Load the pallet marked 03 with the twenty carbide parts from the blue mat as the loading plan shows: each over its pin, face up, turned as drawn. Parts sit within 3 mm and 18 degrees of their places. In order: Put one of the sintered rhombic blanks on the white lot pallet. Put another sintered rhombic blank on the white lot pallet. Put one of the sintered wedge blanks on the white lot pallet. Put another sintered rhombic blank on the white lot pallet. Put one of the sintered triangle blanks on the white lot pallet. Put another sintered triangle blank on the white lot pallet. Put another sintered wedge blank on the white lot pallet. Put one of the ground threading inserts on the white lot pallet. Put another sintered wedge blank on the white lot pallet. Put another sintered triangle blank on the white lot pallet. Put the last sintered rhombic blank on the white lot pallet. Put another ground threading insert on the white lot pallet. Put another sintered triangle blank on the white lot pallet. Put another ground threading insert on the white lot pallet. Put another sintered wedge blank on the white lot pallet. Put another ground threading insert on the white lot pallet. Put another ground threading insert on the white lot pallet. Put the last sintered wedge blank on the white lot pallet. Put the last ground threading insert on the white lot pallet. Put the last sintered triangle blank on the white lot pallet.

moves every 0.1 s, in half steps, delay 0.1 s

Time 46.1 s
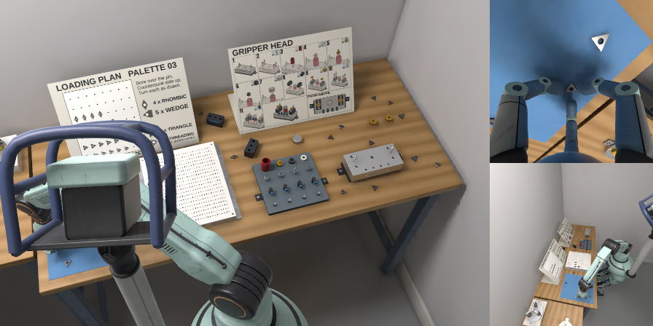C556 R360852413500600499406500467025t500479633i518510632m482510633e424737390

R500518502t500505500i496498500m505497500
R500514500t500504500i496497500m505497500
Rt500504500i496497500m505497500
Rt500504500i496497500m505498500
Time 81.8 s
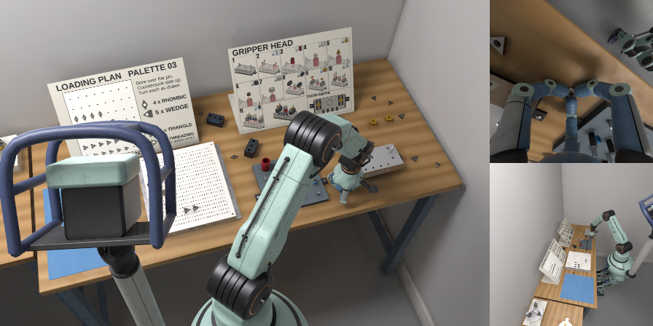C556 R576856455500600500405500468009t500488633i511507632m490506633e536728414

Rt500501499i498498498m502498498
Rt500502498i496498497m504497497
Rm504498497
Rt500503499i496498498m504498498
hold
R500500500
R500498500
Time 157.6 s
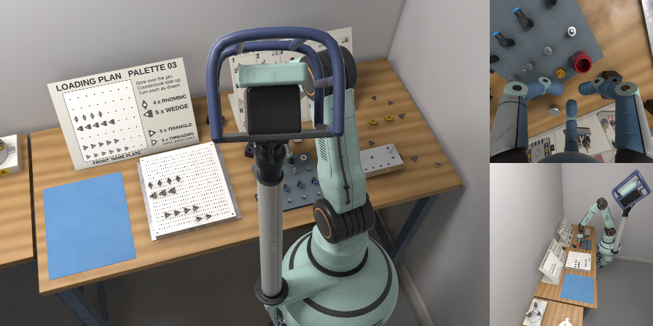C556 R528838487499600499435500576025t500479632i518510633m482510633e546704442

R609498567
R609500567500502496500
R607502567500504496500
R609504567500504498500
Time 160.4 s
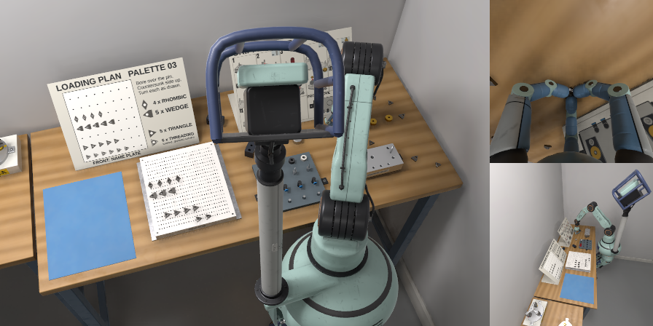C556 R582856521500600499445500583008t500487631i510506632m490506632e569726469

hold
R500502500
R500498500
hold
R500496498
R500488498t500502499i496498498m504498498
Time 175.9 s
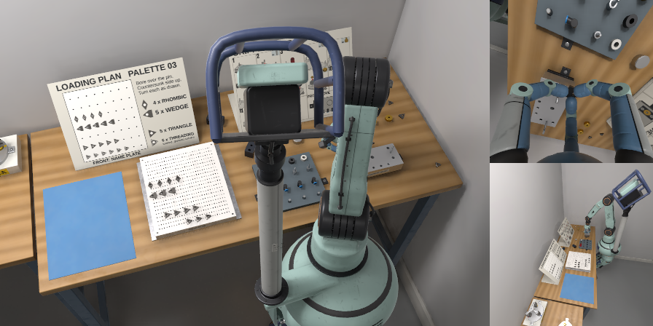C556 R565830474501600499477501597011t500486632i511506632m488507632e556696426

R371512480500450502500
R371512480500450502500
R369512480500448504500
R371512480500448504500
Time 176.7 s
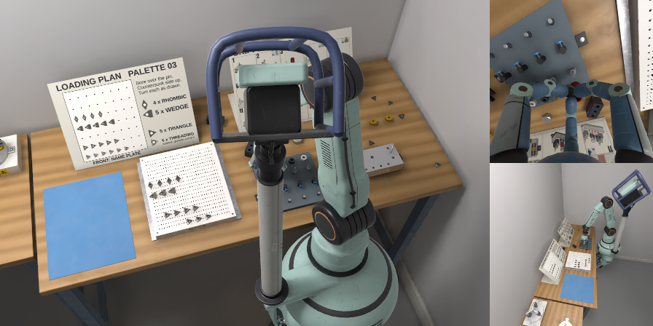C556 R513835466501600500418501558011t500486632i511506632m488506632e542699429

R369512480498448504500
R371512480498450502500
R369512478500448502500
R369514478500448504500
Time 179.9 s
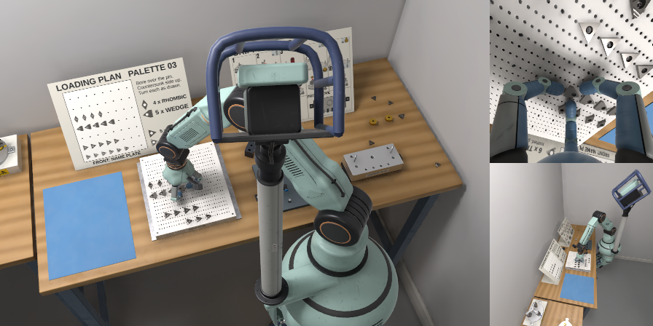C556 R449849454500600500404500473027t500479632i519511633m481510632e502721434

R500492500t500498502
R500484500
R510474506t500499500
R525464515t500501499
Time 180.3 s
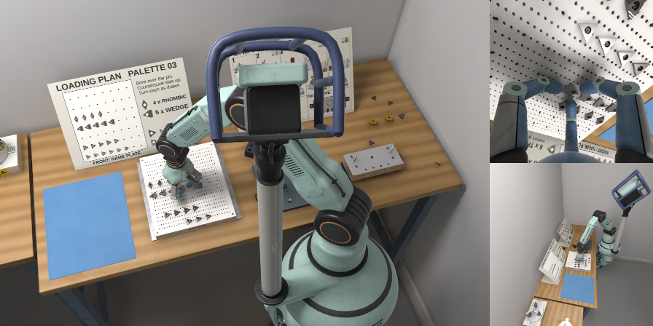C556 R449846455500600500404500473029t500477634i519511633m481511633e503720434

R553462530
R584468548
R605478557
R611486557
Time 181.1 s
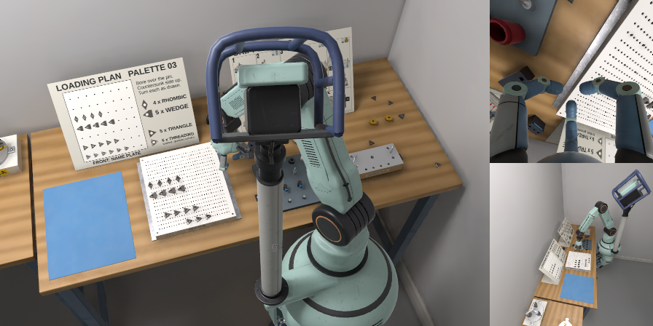C556 R491837476499600499404498473028t500478633i519511633m481511633e530706438

R616496551500502498500
R616496551500508498500
R618496552502514496500
R618496552502514496500
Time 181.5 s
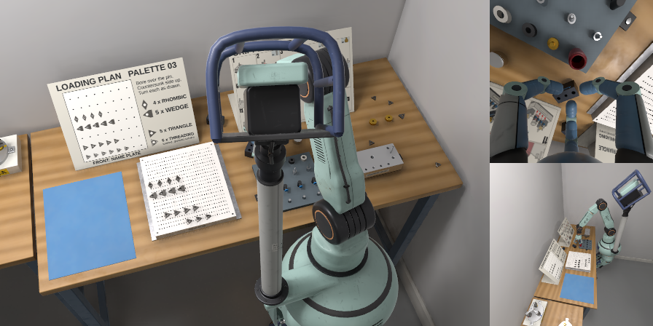C556 R513836486498600499403498477028t500478633i519511633m481511633e538705440

R618494552500514498500
R618494554500516498500
R618496554500514498500
R618496554500514496500
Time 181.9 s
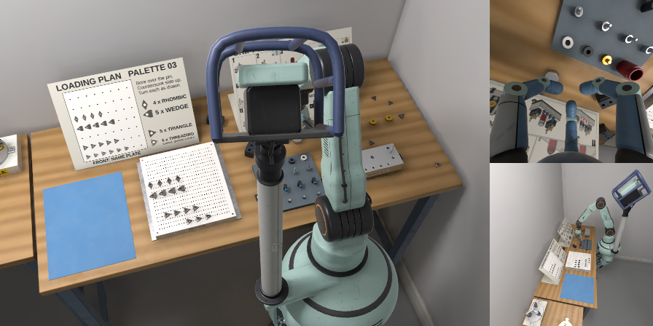C556 R539834498498600499401498488028t500478633i519511633m481511633e548705444

R618496554500514496500
R618496556500514498500
R616496555500514498500
R615496557502514498500
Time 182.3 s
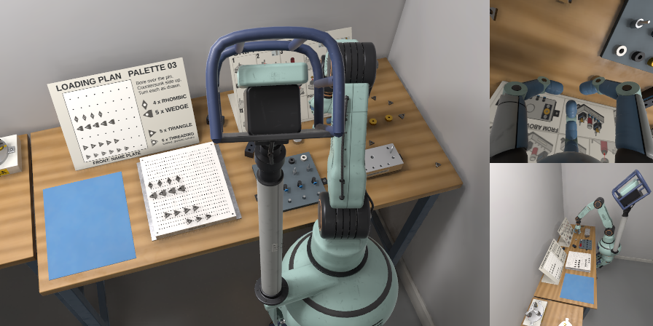C556 R564833510499600499400499498028t500478633i519511633m481511633e558708450

R615496559502510498500
R613496561
R611496565
R609496569
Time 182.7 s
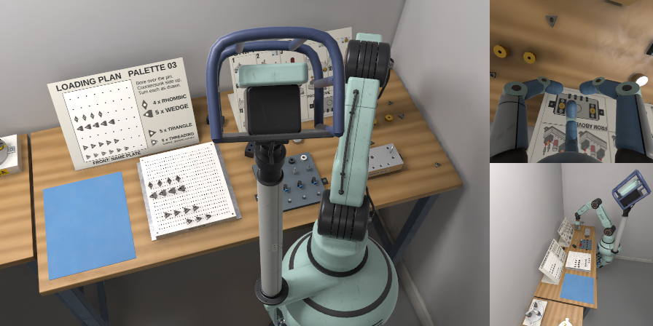C556 R592832525499600499400499504028t500478633i519511633m481511633e571717460

R603498575
R596500581
R582512590
R557528599
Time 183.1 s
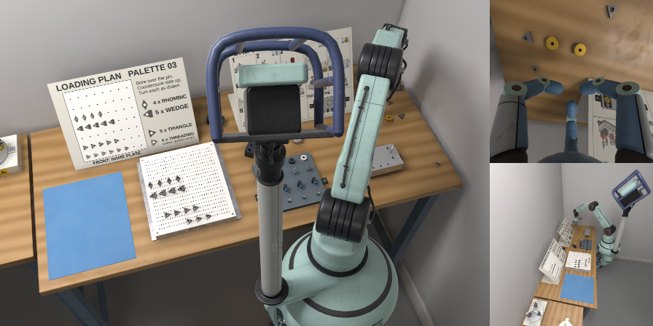C556 R612832543499600499400499504028t500478633i519511633m481511633e583733472

R532544586
R509552555
R497544524502500498500
R496530508
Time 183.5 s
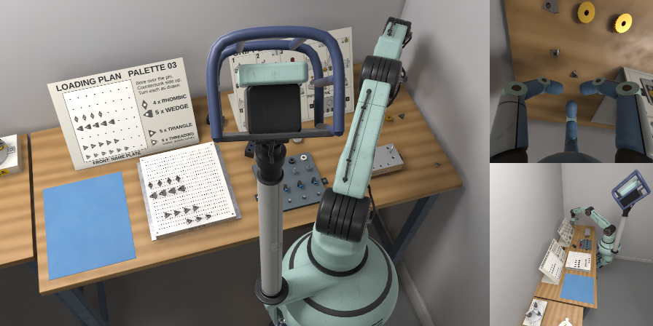C556 R616842556499600499400499504028t500478633i519511633m481511633e587751481

R498516504
R498510502
hold
hold
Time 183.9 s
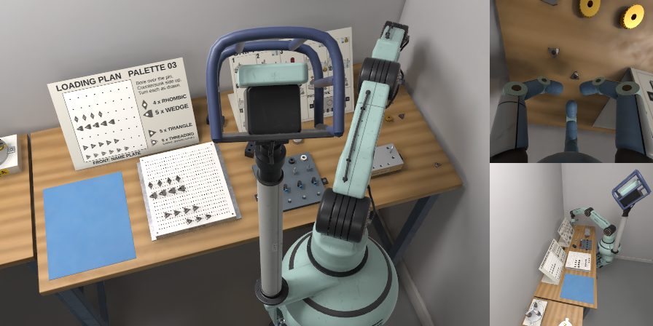C556 R616844556500600499400500504028t500478633i519511633m481511633e587752481

R500500500
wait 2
R498508498500506500500
R496516494500512500500
R492526492500520500500
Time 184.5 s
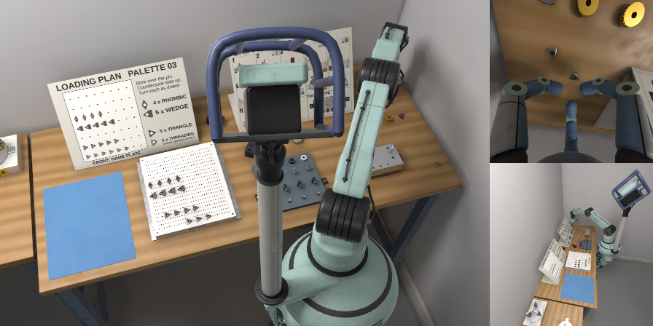C556 R616846556500600499400500507028t500478633i519511633m481511633e587752481

R490532492500524500500
R494530494500516500500
R498522498500506500500
R500514500
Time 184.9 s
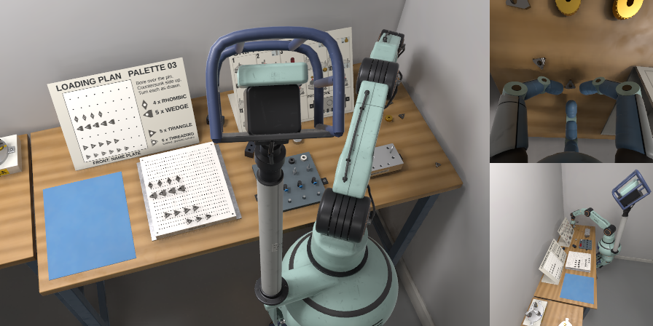C556 R614852555500600499402500520028t500478633i519511633m481511633e586752482

R500506500
R500502500
hold
hold
R502508500500504500500t500505500i495497500m505497500
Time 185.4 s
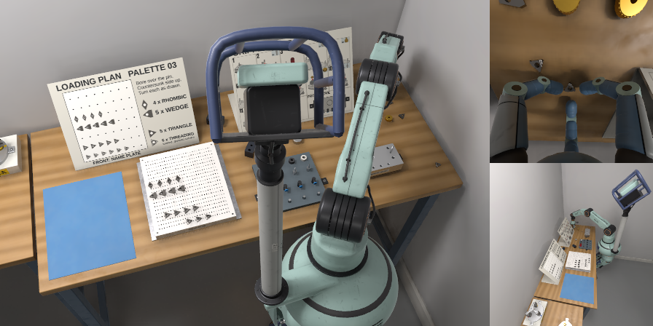C556 R614853555500600499402500520028t500478633i519511633m481511633e586754482

R502514500500508500500
R502516500t500505500
R500514500t500504500i495497500m505497500
R500508500t500504500i495497500m505497500
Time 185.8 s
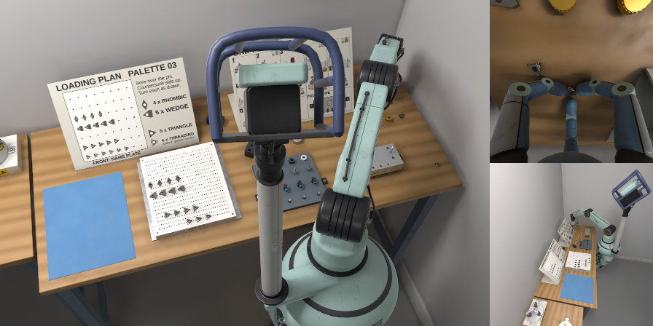C556 R615856555500600499403500524017t500483633i514508633m486508633e587755482

Rt500504500
Rt500504500i496498500m504498500
Rt500499500i499500500m501500500
Rt500501499i497498498m503499498
Rt500502498i496497497m504498497
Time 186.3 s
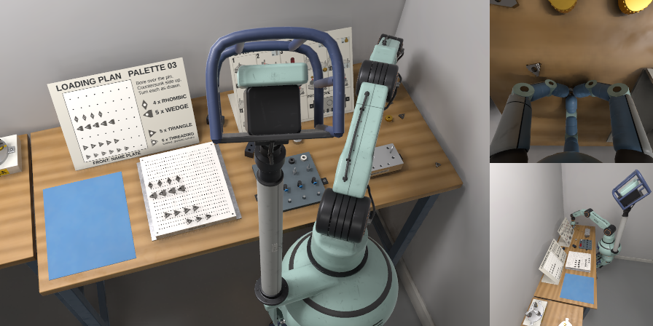C556 R615856555500600499403500524009t500486632i510506633m490506633e587755483

hold
Ri496498498
hold
R500502500
R500498500
R500496500
R500494500
R500488500i496498497m504498497
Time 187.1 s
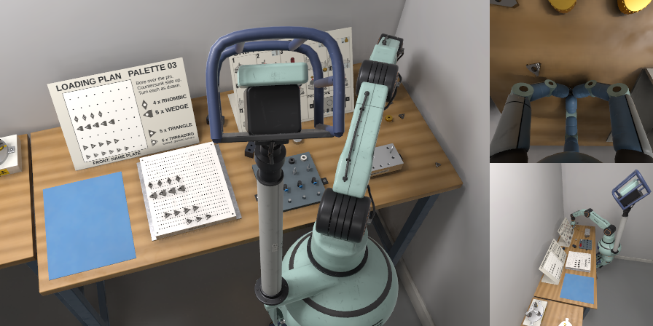C556 R615856555500600499403500524008t500487632i510506632m490506632e587755482

R500478500t500503498i495497496m505497497
R500458496
R494436490
R481414469
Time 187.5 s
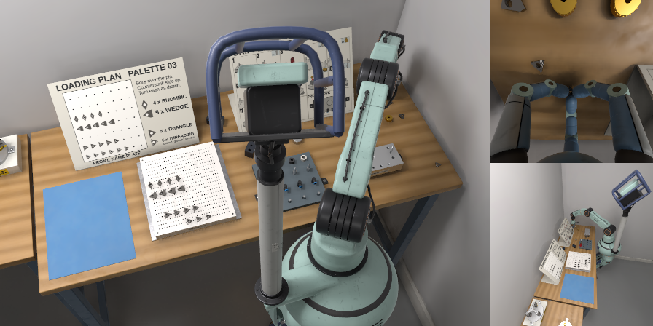C556 R615850554500600499403500524008t500487632i510505632m490505632e586752481

R465408444
R446426421
R432454407
R422480402
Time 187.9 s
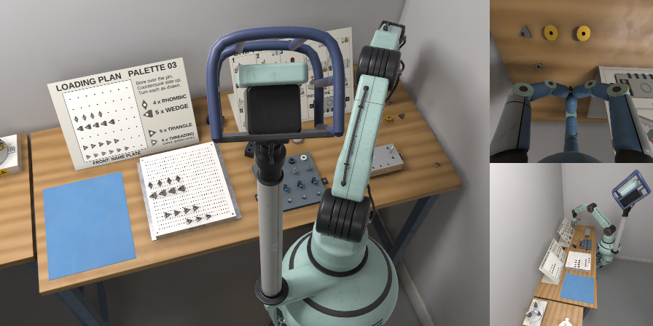C556 R607833543500600500403500524008t500487632i510505632m490505632e580730471

R413496402
R408502406
R404504407
R402504413498502502500
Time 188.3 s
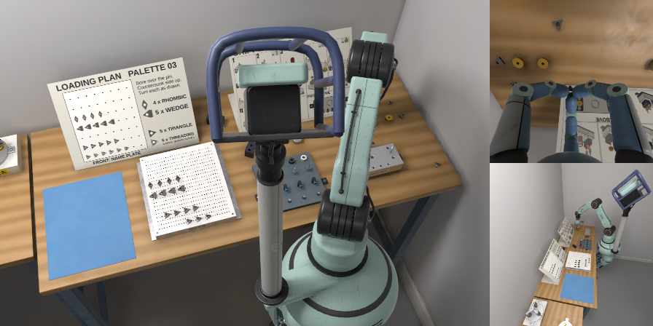C556 R587831519500600500403500524008t500487632i510505632m490505632e567711454

R400504417498504502500
R396504421498512502500
R393504423498520502500
R391504425498524502500
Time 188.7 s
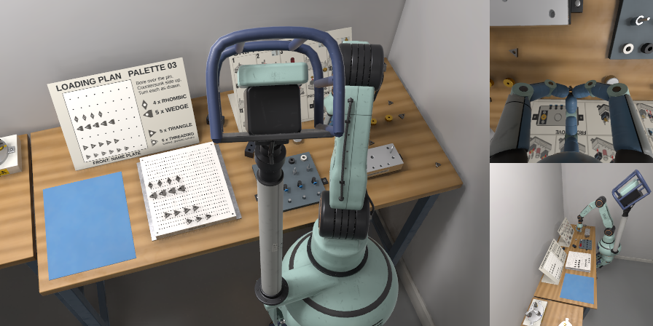C556 R565831500500600500405500530008t500487632i510505632m490505632e557703442

R391504427500526502500
R389504427500526502500
R387504429498526502500
R385504431498526502500
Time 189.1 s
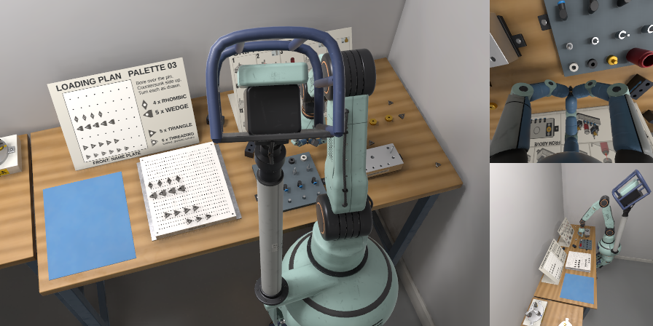C556 R545832486501600500411500546008t500487632i510505632m490505632e552700435

R387504433498526502500
R385504433498526504500
R385504433498524504500
R383504432498524504500
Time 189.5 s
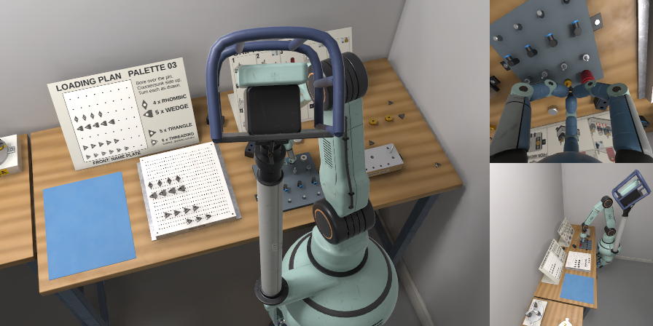C556 R520833471501600500422501562008t500487632i510505632m490505632e545698429

R383504432498520502500
R383506430498512502500
R385506431
R383504430
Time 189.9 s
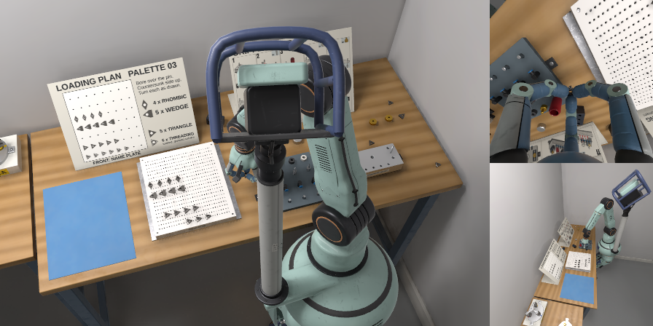C556 R496834456501600500431501572008t500487632i510505632m490505632e535700427

R385504429
R387506427
R387508427
R389514425
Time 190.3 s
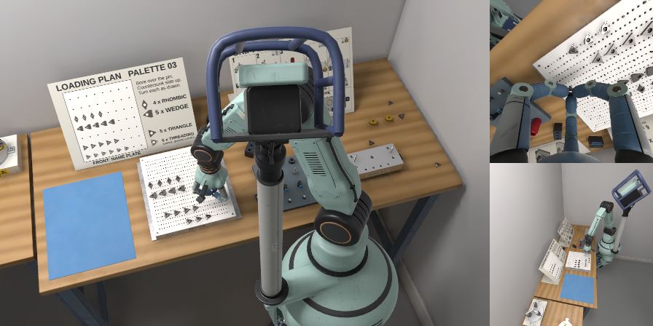C556 R469835438501600500431501573008t500487632i510505632m490505632e519705423

R395522427
R423534444
R450540464
R475532483m505496496
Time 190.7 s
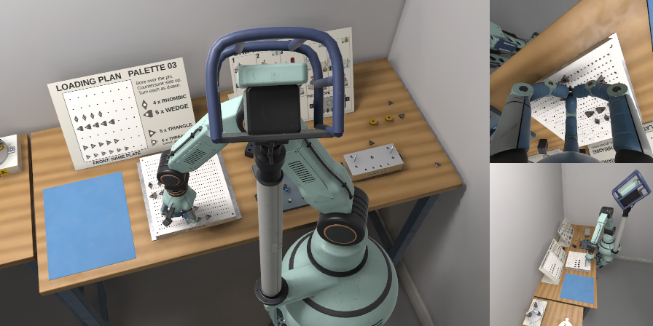C556 R450840424501600500431501573008t500487632i510505632m490505632e505713419

R492522494
R500514500
R500508500500500502500
hold
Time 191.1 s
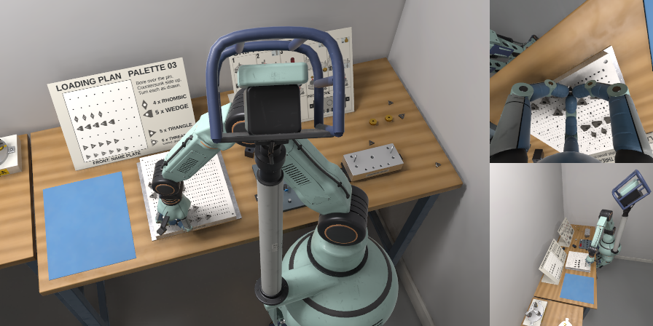C556 R448845423500600499431501573008t500487632i510505632m490505632e502715419

hold
hold
R500508504
R502516506
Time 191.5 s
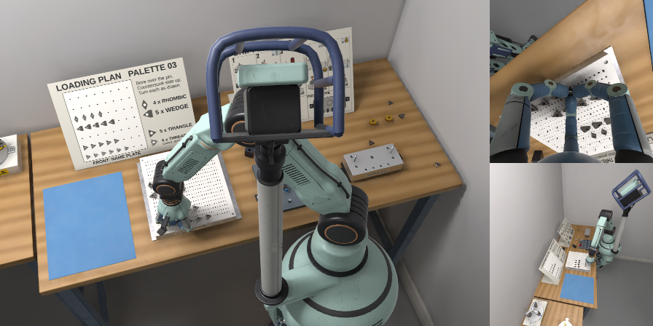C556 R448845423500600499431500573008t500487632i510505632m490505632e502715419

R502516504
R500514502
R500510500
hold
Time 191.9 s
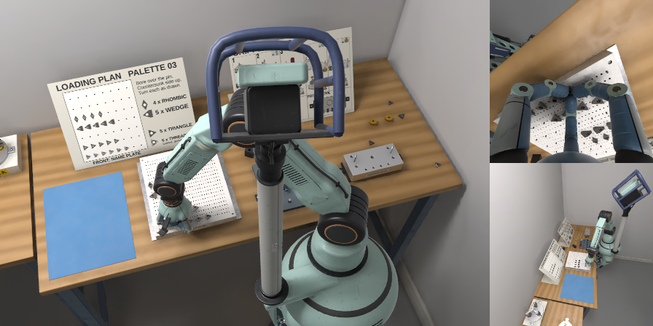C556 R448849424500600499431500573008t500487632i510505632m490505632e500716420

R500502500
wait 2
Rt500502499i498498498m502498498
R500500500t500501500i499500500m501500500
Rt500498500i502501500m498501500
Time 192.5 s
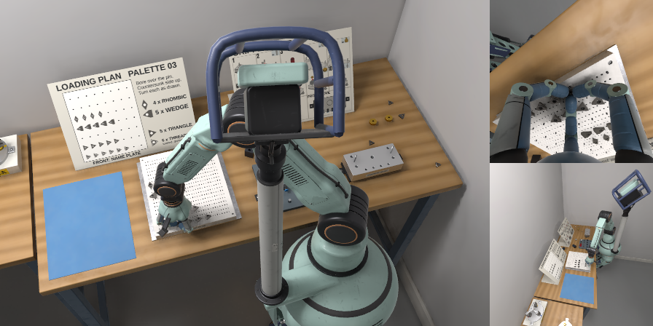C556 R448849424500600499431500573008t500487632i510505632m490505632e500717420

Rt500495500i504502500m496502500
Rt500491501i508505500m492505500
Rt500495501
Ri505503501
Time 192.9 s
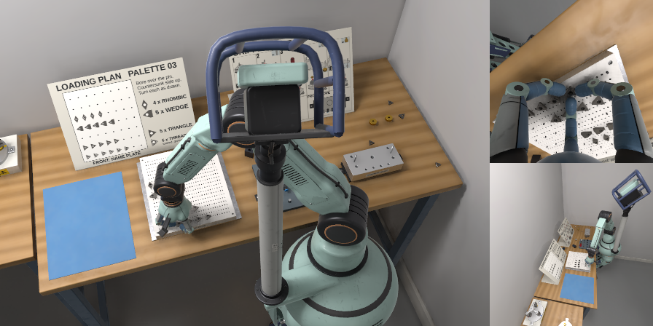C556 R448849424500600499431500573020t500480632i515508632m485508632e500717420

hold
hold
R500498500
R500490500
R500482500
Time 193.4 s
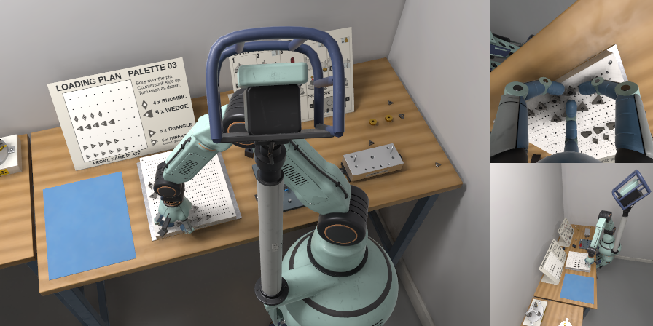C556 R448848424500600499431500573025t500480633i518510633m482510632e500716420

R508472504
R523460515500502500500
R548456534
R578464554500504500500t500499500
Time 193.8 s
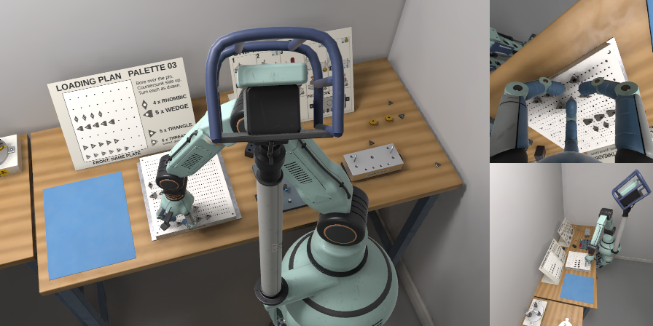C556 R452841426499600500432500573025t500480633i518510633m482510632e505712420

R599476569500506500500
R607490573500506498500
R607498573500504498500
R607502573500504498500
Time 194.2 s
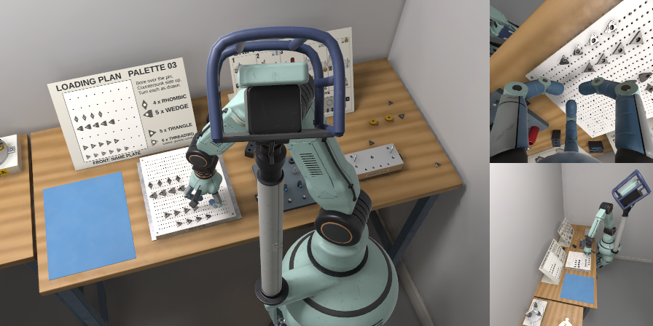C556 R473837441499600499435500576026t500479633i518510633m482510632e520705424

R607502575502506498500
R609502575502506498500
R609502573
R611502575502504498500
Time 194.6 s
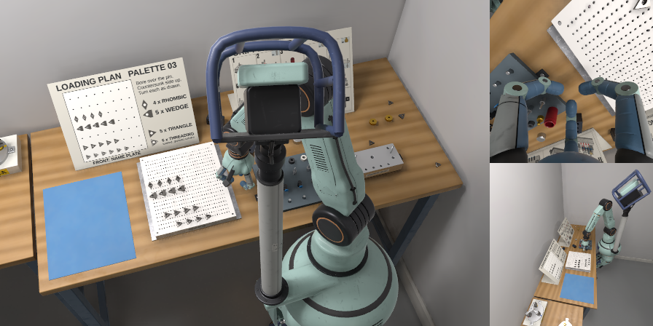C556 R496837457498600499437500578026t500479633i518510633m482510632e533702429

R611502575502506496500
R609502573502506496500
R611504575
R609504575500504498500
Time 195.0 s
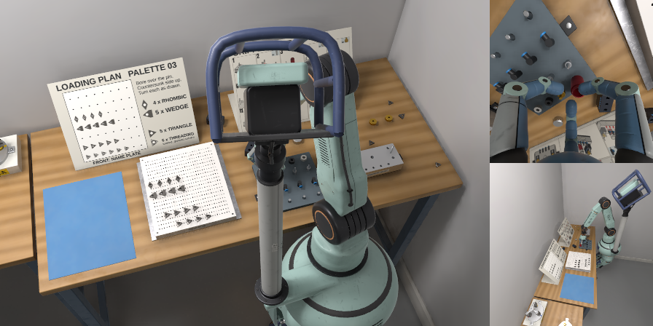C556 R520837473499600499440500580026t500479633i518510633m482510632e542701434

R609502575500506498500
R609502573502506496500
R611504573502506496500
R611504575
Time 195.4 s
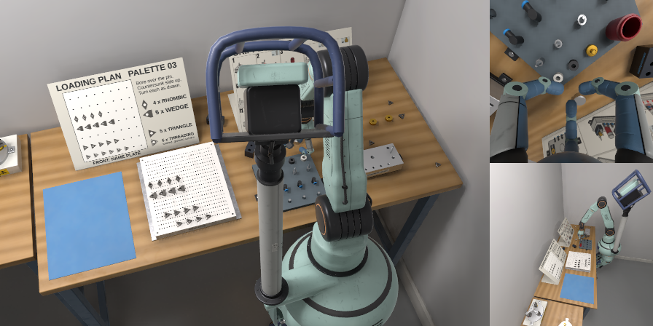C556 R543838489499600499443500582026t500479633i518510633m482510632e550703441

R611504575500504498500
R609502573500506498500
R609502573502506496500
R609504573502506496500
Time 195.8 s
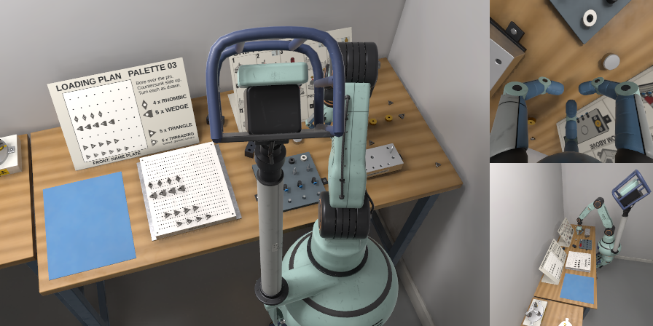C556 R567838506498600499446500584026t500479633i518510633m482510632e559708451

R611504575
R611504575500504498500
R611504575500506498500
R609504573502506498500
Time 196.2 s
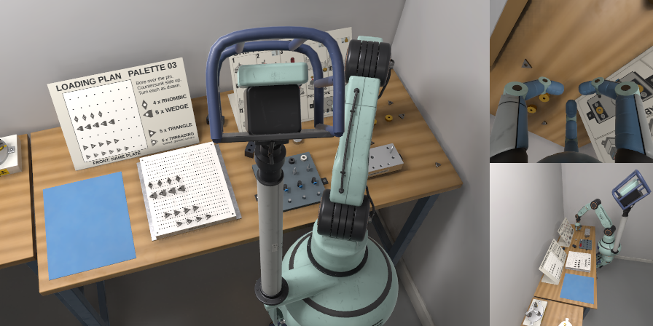C556 R593839524499600498450501587026t500479633i518510633m482510632e573719463

R607504573502504498500
R607508573502504498500
R607520571500506498500
R603536569
